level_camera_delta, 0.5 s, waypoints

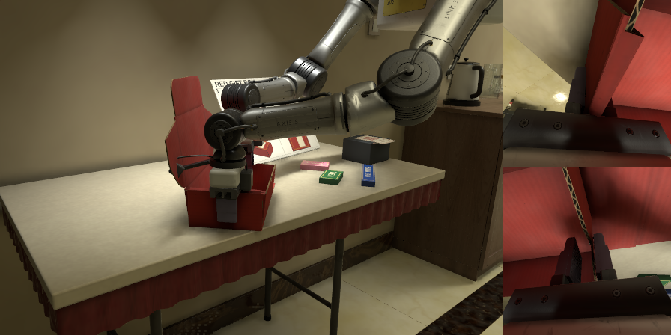R -13 271 981, 7 100 -1, 13 0 99, 20. L -44 306 756, 0 100 0, 14 0 99, 9. Base. Camera 338, 0 27 96, 100 -1 0

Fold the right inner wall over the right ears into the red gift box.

R500460501 L501504500500500500491 B500500500
